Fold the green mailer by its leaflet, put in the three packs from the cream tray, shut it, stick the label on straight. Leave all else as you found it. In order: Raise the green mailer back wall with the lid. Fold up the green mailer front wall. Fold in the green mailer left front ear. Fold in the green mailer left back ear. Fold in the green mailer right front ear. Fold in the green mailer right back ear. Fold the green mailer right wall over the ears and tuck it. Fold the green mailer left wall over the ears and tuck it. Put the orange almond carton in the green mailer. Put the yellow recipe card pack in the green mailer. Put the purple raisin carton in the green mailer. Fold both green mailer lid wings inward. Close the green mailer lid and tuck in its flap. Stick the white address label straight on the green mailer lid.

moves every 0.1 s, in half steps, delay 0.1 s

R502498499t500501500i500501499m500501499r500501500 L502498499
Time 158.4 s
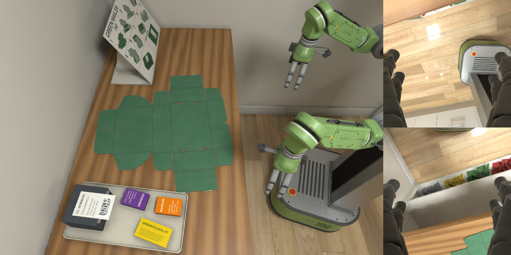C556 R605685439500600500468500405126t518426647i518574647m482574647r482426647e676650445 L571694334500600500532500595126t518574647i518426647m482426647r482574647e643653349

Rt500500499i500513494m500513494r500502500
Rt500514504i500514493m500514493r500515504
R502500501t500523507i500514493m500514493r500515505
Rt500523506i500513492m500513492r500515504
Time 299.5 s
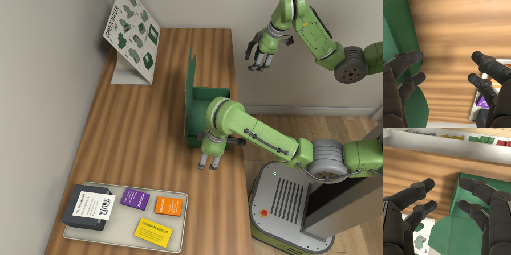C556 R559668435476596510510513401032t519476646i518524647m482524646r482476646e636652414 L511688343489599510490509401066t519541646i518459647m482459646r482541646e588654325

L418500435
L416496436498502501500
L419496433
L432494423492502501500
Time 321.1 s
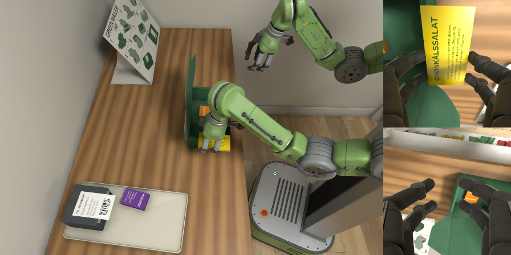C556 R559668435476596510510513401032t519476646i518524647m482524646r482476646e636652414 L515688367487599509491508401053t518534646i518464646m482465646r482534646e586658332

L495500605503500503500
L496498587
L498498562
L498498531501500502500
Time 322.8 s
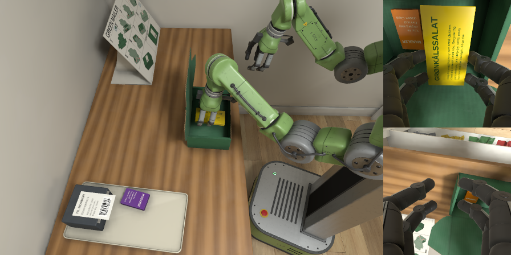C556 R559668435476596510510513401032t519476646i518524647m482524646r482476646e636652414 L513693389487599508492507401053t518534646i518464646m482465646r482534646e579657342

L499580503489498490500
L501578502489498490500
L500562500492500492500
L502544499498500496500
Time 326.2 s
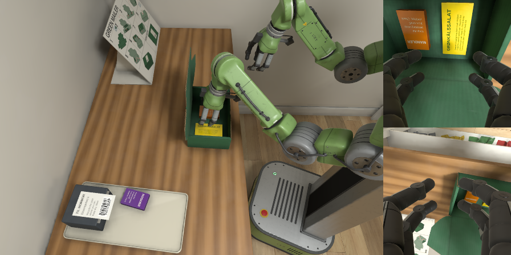C556 R559668435476596510510513401032t519476646i518524647m482524646r482476646e636652414 L514690391481598510491509401071t518543647i518457647m482457646r482542647e582659341

L502498495t500497500i500503500m500503500r500497500
L503498477i500505500m500505500r500495500
L503496451499500498500t500490499i500514498m500515498r500486498
L502496419500500496500t500498500i500503500m500503500r500497500
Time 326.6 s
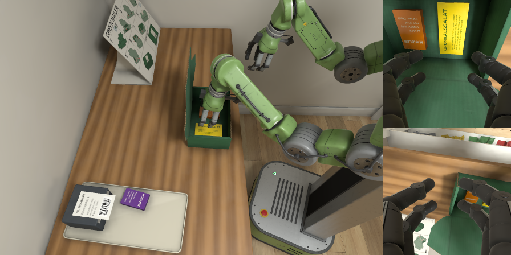C556 R559668435476596510510513401032t519476646i518524647m482524646r482476646e636652414 L514689387482598510491508401061t518539646i518462646m482463646r482537646e583659339

L503496396499500494500i500498500m500498500r500503500
L505496385
L504496383498500494500
L501496386498500494500
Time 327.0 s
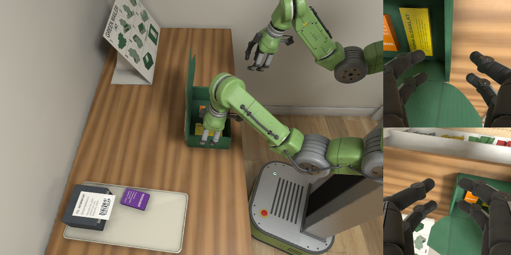C556 R559668435476596510510513401032t519476646i518524647m482524646r482476646e636652414 L515688364486598510492509401062t518539647i518461646m482462646r482539646e588660330

L493496392498500494500
L469496402498504496500
L442498416498506496500
L422498425497508499500
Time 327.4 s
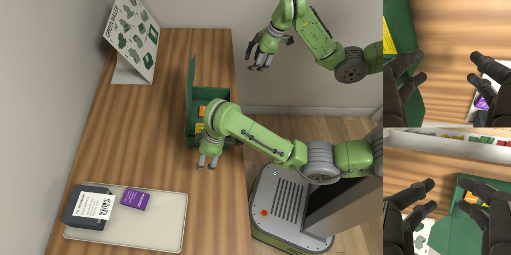C556 R560667435476596510510513401032t519476646i518524647m482524646r482476646e636652414 L509688343489599511489509401063t518539647i518461646m482461646r482540646e585657325

L413500429496508500500
L408498433496508502500
L406496438496508502500
L402494449495510504500
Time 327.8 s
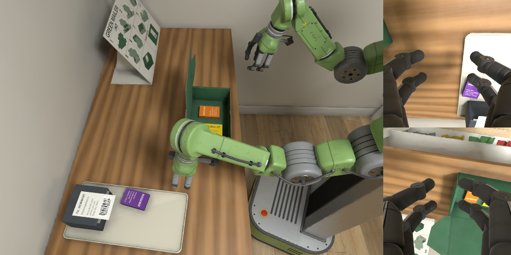C556 R559668435476596510510513401032t519476646i518524647m482524646r482476646e636652414 L490688329491599509483508402063t518539647i518461646m482461646r482540646e568652322

Re498502501 L398494459492508508500e417458490
L394494465491508508500
L395496469491508508500
L408506472492506508500
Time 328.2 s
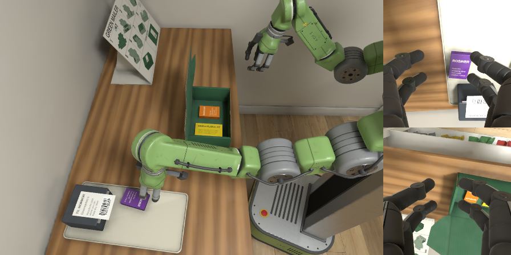C556 R559668435476596510510513401032t519476646i518524647m482524646r482476646e636652414 L467688320488599505477502403063t518539647i518460646m482461646r482540646e550642319

L428518479496504506500
L460528489497504503500
L486532497498502501500
L499522503
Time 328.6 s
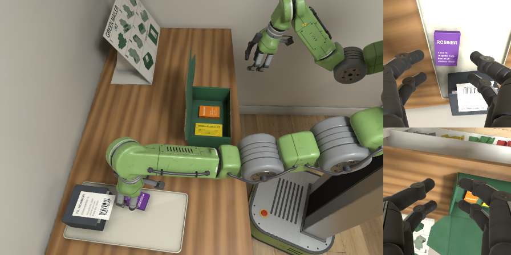C556 R559668435476596510510513401032t519476646i518524647m482524646r482476646e636652414 L457694317488599503474500403063t518539647i518460646m482461646r482540646e542637318

hold
hold
L503498503
L503500503
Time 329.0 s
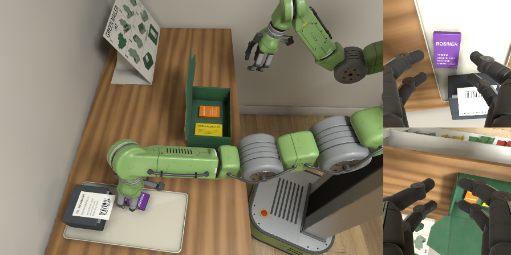C556 R559668435476596510510513401032t519476646i518524647m482524646r482476646e636652414 L457694317487599503474499403063t518539647i518460646m482461646r482540646e542637318

L503508501
L500520500
L498536501501502502500
L498548501501504502500
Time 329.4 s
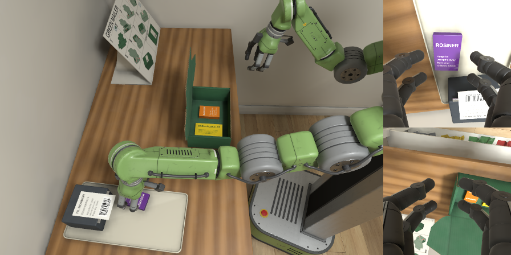C556 R559668435476596510510513401032t519476646i518524647m482524646r482476646e636652414 L456699317487599503474499404063t518539647i518460646m482461646r482540646e542638318

L500548500
L500542500501502502500
L502536499
L502526499
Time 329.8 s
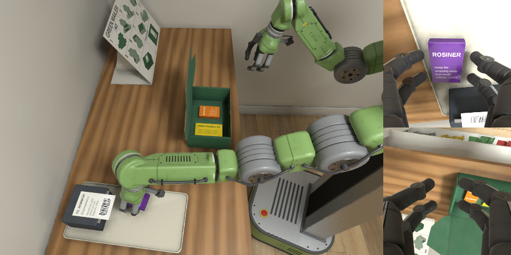C556 R559668435476596510510513401032t519476646i518524647m482524646r482476646e636652414 L456709317487599504472500404063t518539647i518460646m482461646r482540646e541639318

L502516499500500500500
L500506496
L500500489
L501500487
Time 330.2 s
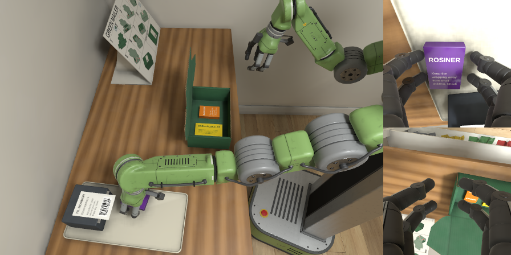C556 R559668435476596510510513401032t519476646i518524647m482524646r482476646e636652414 L455712316487599504472500404063t518539647i518460646m482461646r482540646e540638317

L498496486
L499496487
L501496493
hold
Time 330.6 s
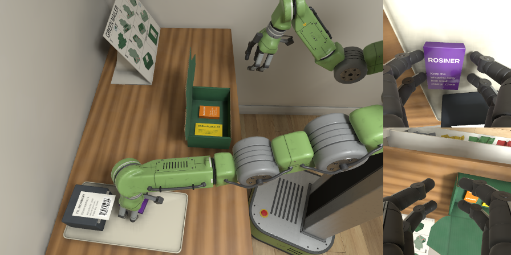C556 R559668435476596510510513401032t519476646i518524647m482524646r482476646e636652414 L455711313487599504472500404063t518539647i518460646m482461646r482540646e539637316

L504498505
L506498508
L506502508
L504504505
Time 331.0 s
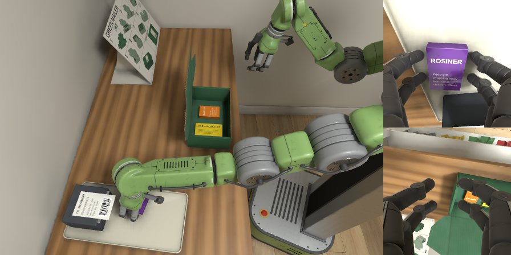C556 R559668435476596510510513401032t519476646i518524647m482524646r482476646e636652414 L455712314487599504472500404063t518539647i518460646m482461646r482540646e540638317

L501506502
L503506501
hold
hold
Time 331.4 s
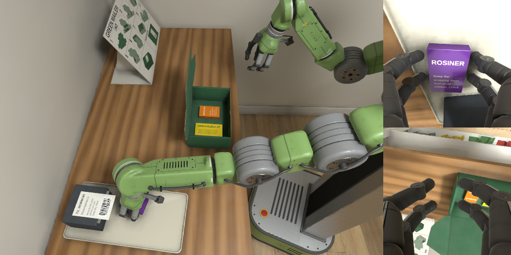C556 R559668435476596510510513401032t519476646i518524647m482524646r482476646e636652414 L455713315487599504472500404063t518539647i518461646m482461646r482540646e540637317

Lt500495500i500505500m500505500r500495500
hold
Lt500495500m500505500r500495500
Lt500495500i500505500m500505500r500495500
Lt500495500m500505500r500495500
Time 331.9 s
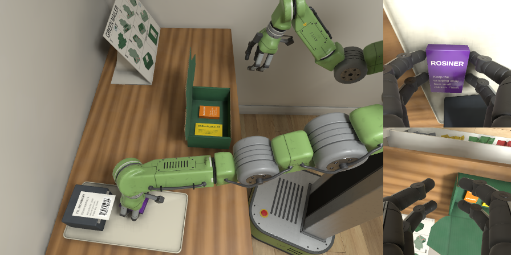C556 R559668435476596510510513401032t519476646i518524647m482524646r482476646e636652414 L455713315487599504472500404055t518535647i518464646m482465646r482535646e540637317

Lt501500500i500505501m500499500r500499500
Lt500498500i500502501m500502500r500498500
Lt500495499i500507500m500508499r500493499
Lt500490498i500511498m500514498r500487498
Li500512498
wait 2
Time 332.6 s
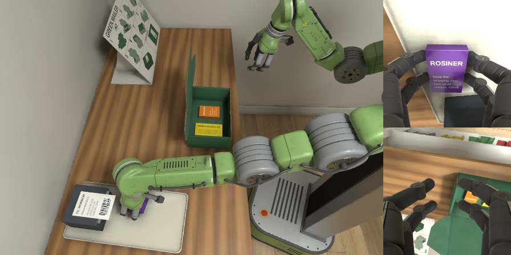C556 R559668435476596510510513401032t519476646i518524647m482524646r482476646e636652414 L455713315487599504472500404050t519532646i518466646m482467647r482533647e539637317

L503492497
L505484496
L513472494
L526464495
L533450497499500503500
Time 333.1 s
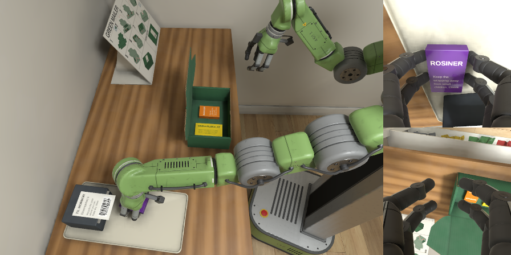C556 R559668435476596510510513401032t519476646i518524647m482524646r482476646e636652414 L457709314487599504472500404050t519532646i518466646m482467647r482533647e543641316

L534436498501500506500
L525418502501500506500
L522410506502500506500
L540430522503496501500
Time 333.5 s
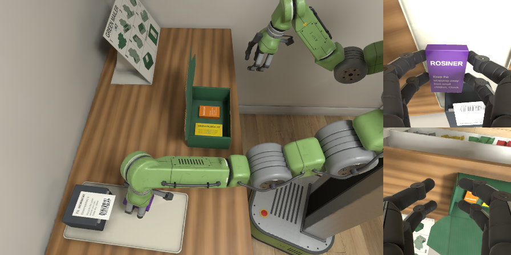C556 R559667435476596510510513401032t519476646i518524647m482524646r482476646e636652414 L462695313482598504472499404050t519532646i518466646m482467647r482533647e550644316

L568462536505492496500
L588484547507492491500
L596492552508492488500
L600498555506490489500
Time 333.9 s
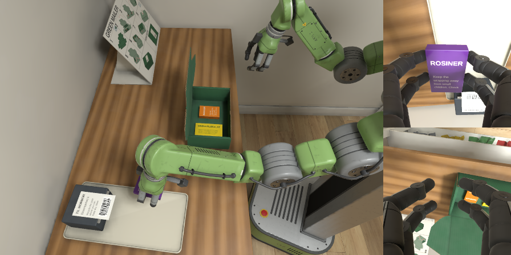C556 R559668435476596510510513401032t519476646i518524647m482524646r482476646e636652414 L477688321485599507477503403050t519532646i518466646m482467647r482533647e562650320

L601500557504490489500
L600500560503490492500
L600500560503492497500
L600500560504492498500
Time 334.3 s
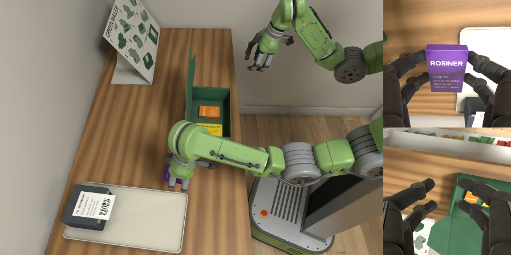C556 R559668435476596510510513401032t519476646i518524647m482524646r482476646e636652414 L497688333489599509485507401050t519532646i518466646m482467647r482533647e578655323

L598500560502490499500
L589500564501492497500
L575502572501494497500
L549502588502496499500
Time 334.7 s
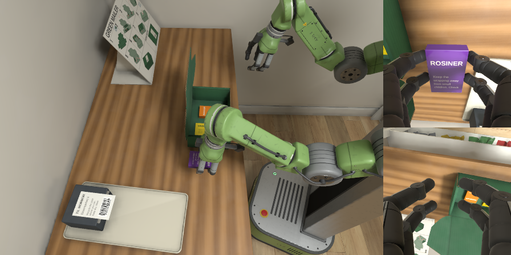C556 R560667435476596510510513401032t519476646i518524647m482524646r482476646e636652414 L516687346488599509490508401050t519532646i518466646m482467647r482533647e593659325

L524502603
L511502611501500502500
L505502613
L505500613
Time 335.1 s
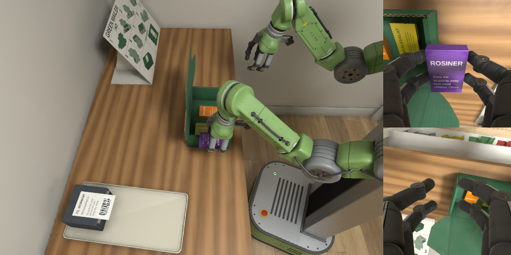C556 R559668435476596510510513401032t519476646i518524647m482524646r482476646e636652414 L521688367487599509492508401050t519532646i518466646m482467647r482533647e590660331

L506498611503500503500
L506498591
L504498566
L503500533
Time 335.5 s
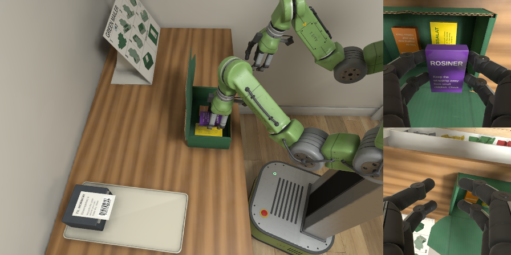C556 R559668435476596510510513401032t519476646i518524647m482524646r482476646e636652414 L522688388486599509492508401050t519532646i518466646m482467647r482533647e585660340

L502498510
hold
hold
L499524498496500502500
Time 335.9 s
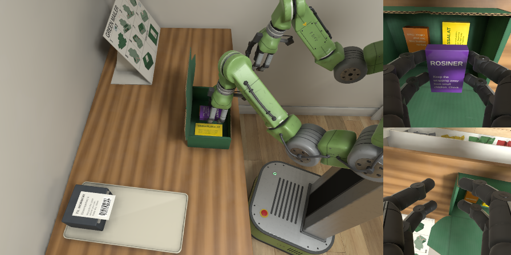C556 R559668435476596510510513401032t519476646i518524647m482524646r482476646e636652414 L522688391485598510492509401050t519532646i518466646m482467647r482533647e585660340

L498550496492498501500
L496572495488498498500
L496580495488498498500
L498568496493498499500
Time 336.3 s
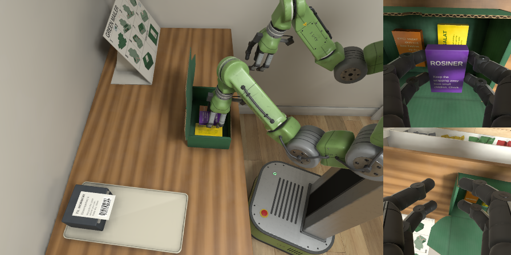C556 R559668435476596510510513401032t519476646i518524647m482524646r482476646e636652414 L521700390486599503493502400050t519532646i518466646m482467647r482533647e586663340

L501546497497500499500
L502528499499500498500
L504518498
L502510499
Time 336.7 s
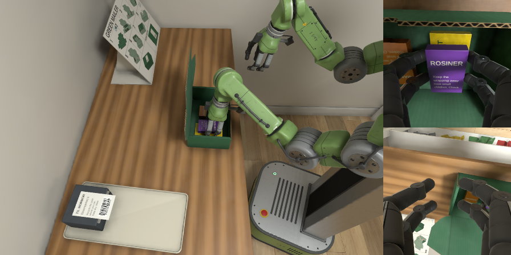C556 R559668435476596510510513401032t519476646i518524647m482524646r482476646e636652414 L521710390488599500493500400050t519532646i518466646m482467647r482533647e586665340

L502502499
hold
hold
Lt500495499i501509498m501509498r501491498
Lt500498500i500503500m500503500r500497500
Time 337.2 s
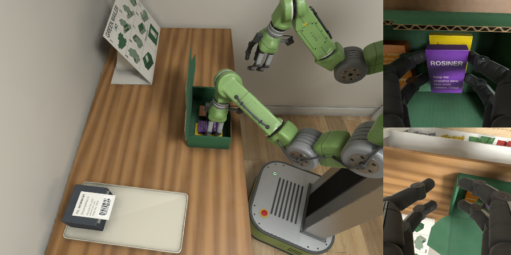C556 R559668435476596510510513401032t519476646i518524647m482524646r482476646e636652414 L521710390487599501493500400052t519533647i518466646m482466647r482534647e586665340

Lt500501500i500499500m500499500r500501500
Lt500501500m500499500r500501500
Lt500502500i500498500m500498500r500502500
Lt500502500i500498500m500498500r500502500
Lt500506500i500494500m500494500r500506500
Lt500506500i500494500m500494500r500506500
Lt500505500i500496500
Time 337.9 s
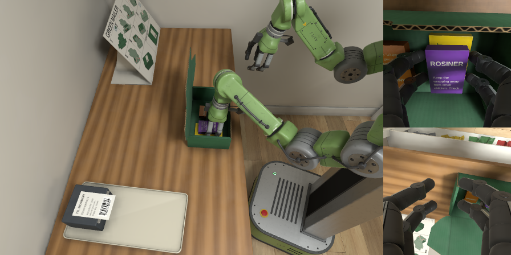C556 R559668435476596510510513401032t519476646i518524647m482524646r482476646e636652414 L521710390488599501493500400063t519539647i518460646m482461647r482539647e586665340

hold
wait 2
L502494499
L502480499501500502500
L502464499503500503500
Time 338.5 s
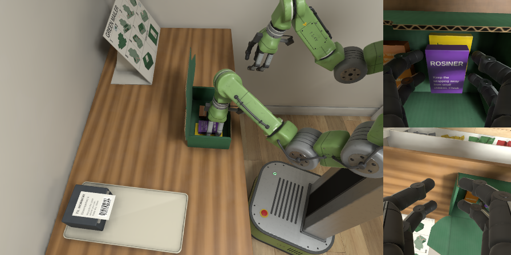C556 R559668435476596510510513401032t519476646i518524647m482524646r482476646e636652414 L521710390487599501493500400066t519541647i518459646m482459646r482541647e586665340

L505440502506502504500
L510422502509504507500
L512422497508510509500
L514436487506522508500
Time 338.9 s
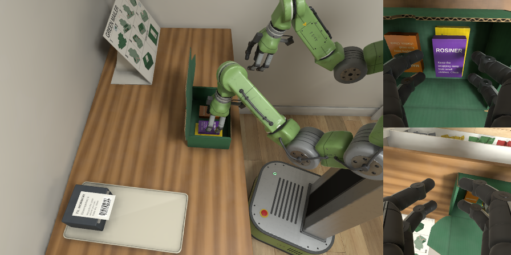C556 R559668435476596510510513401032t519476646i518524647m482524646r482476646e636652414 L522696390483598506491505401066t519541647i518459646m482459646r482541647e587663339

L518462471499538507500
L522488454492550508500
L522502445487556510500
L523504442487558510500
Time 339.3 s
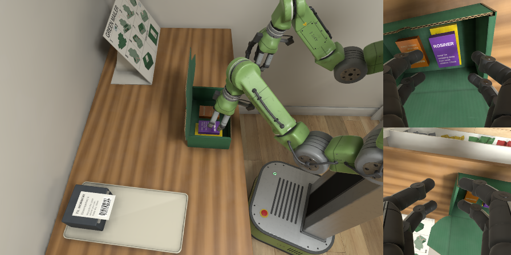C556 R559668435476596510510513401032t519476646i518524647m482524646r482476646e636652414 L526690383480597510462502407066t519541647i518459646m482459646r482541647e594663333

L523504442487558510500
L520504446487556510500
L519504457488546507500
L513502468491534504500
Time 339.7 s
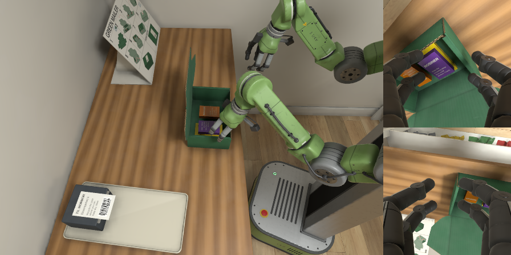C556 R559668435476596510510513401032t519476646i518524647m482524646r482476646e636652414 L530691372476597510428490431066t519541647i518459646m482459646r482541647e602664325

L506502484494518502500
L502500495
L502500499500500500500
L502498499
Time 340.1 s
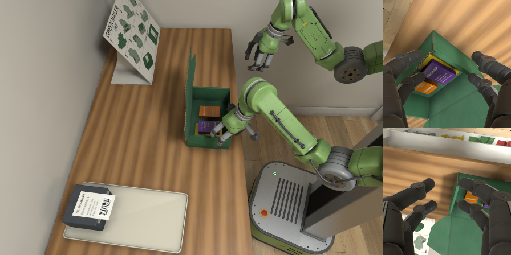C556 R559668435476596510510513401032t519476646i518524647m482524646r482476646e636652414 L531691369476597510421487440066t519541647i518459646m482459646r482541647e604663324

B500499501
B499493510
B498483525
B497470543
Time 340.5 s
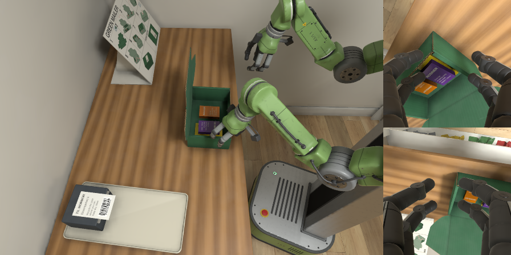C556 R558667434476596510513513402032t519476646i518524647m482524646r482476646e636652417 L532691367476597510423488437066t519541647i518459646m482459646r482541647e606663325

B497460557
B497454565
B497452567
B496455565
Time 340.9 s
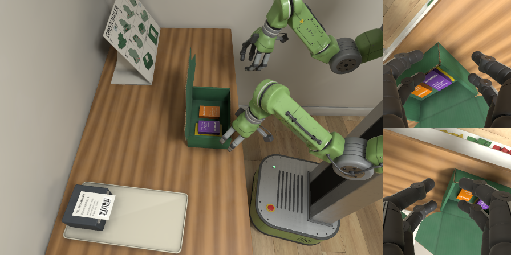C556 R555667435474596505531513406032t519476646i518524647m482524646r482476646e633652430 L541691364475597505436487425066t519541647i518459646m482459646r482541647e621663335

B497462556
B498472542
B499484524
hold
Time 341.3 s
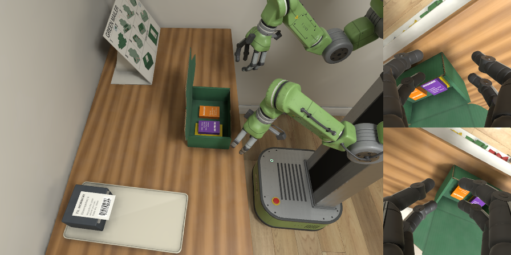C556 R551668434474596501543513410032t519476646i518524647m482524646r482476646e630652439 L546691362474597501446487417066t519541647i518459646m482459646r482541647e630663343

hold
hold
hold
hold
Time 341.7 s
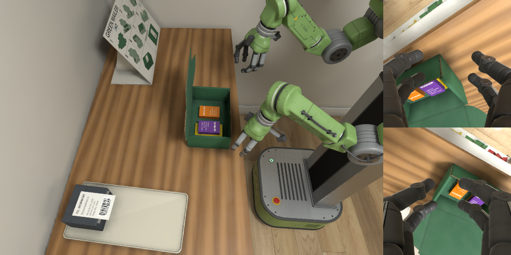C556 R551667432474596502543513410032t519476646i518524647m482524646r482476646e630652439 L546691361474597502446487417066t519541647i518459646m482459646r482541647e630663343

hold
hold
hold
hold
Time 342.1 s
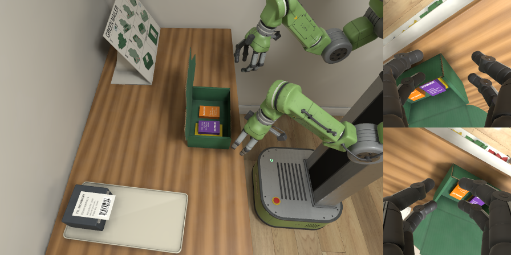C556 R551668434474596501543513410032t519476646i518524647m482524646r482476646e630652439 L546691362474597502446487417066t519541647i518459646m482459646r482541647e630663343

hold
R483494509500488502500 L484486495500510502500t500498500i500502500m500502500r500498500
R459490523498474504500e470486504 L463472490500524504500t500492500i500508500m500508500r500492500e484498503
R432486534498460504500 L439458484502538504500t500488500i500512500m500512500r500488500
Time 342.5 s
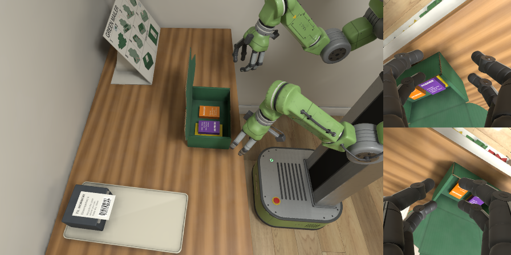C556 R547667435473596499550513415032t519476646i518524647m482524646r482476646e626651440 L543688360473596504440486421062t519539647i518461646m482461647r482539647e627663344

R412484542498450506500 L421448479502548504500t500488500i500512500m500512500r500488500
R403482546499444508500 L412440478502552506500
R401478548497442508500 L410438476503554508500t500493498i500510498m500510498r500490498
R403478548497440508500 L412438476503554508500t500498500i500502500m500502500r500498500
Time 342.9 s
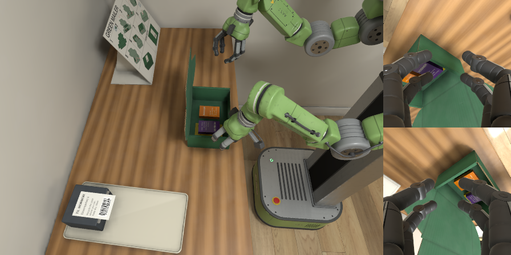C556 R527663444472595486579514440032t519476646i518524647m482524646r482476646e609645445 L524677356474595516416485448037t519526646i518473646m482473646r482527646e608655343

R407478548499442510500 L414438475503554508500t500497499i500503499m500503499r500496499
R424480539499454508500 L414436475503554508500t500490497i500514496m500514496r500486496
R446486528498468506500 L416438475503554508500t500499501i500501501m500501501r500499501
R473492514500482506500 L433450480503544508500t500497500i500505500m500505500r500495500
